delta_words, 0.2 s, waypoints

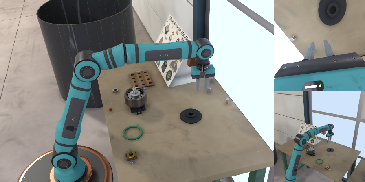R 242 949 1299, -1 100 0, -100 -1 -5, 30. Base. Camera 1063, -6 59 81, 100 10 0

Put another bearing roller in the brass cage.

R right 75 down 23 near 5 cw 9 B500500500
